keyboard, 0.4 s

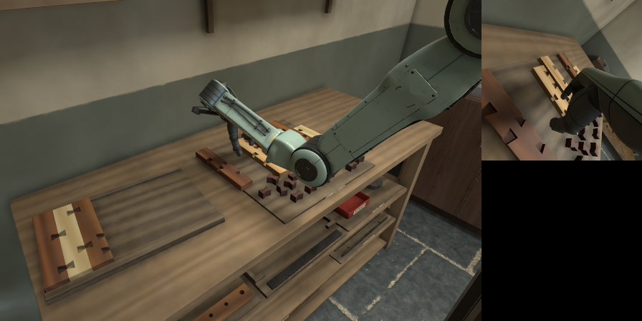R 14 557 914, 16 99 -6, 55 -3 84, 34, tips 20 19 149, 19 93 150, 8 53 90, -13 48 80. Base. Camera 649, 0 56 83, 100 0 0

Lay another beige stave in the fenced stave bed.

> d46 f7 w35 e17
